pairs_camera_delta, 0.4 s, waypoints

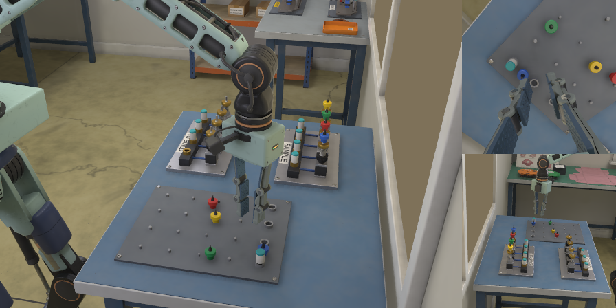R 38 103 969, 0 86 51, -78 -32 54, 26. Base. Camera 673, 0 -86 -51

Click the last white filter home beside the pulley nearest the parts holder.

position x=+17 y=+48 z=-27 rotation rx=+0.0 ry=-10.8 rz=-6.8 | base forward=+0 left=+0 turn_left=+0.0
